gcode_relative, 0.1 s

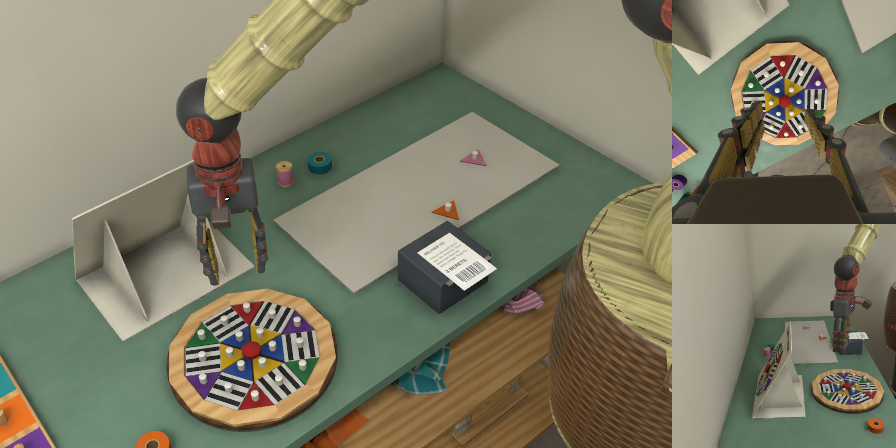R 620 275 199, 0 1 -100, -73 -68 -1, 57. Camera -24 866 1066, 44 -58 -68, -82 -57 -5

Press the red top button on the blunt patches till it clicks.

G91 G1 X2.4 Y-1.7 Z8.1 A0.0 B0.0 C0.0 S60.2
